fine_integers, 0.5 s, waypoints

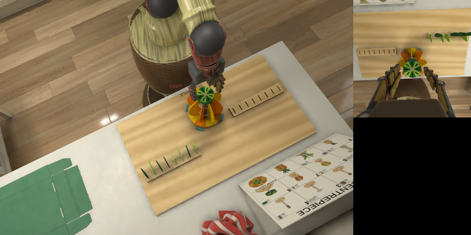R 407 103 220, 1 0 -100, 33 -94 0, 70. Camera 780 29 1028, -34 -4 -94, 12 99 -8
40739,10258,21989,30947,5321,157,6980

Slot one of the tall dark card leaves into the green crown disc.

40884,10138,22813,31022,4842,44,6982
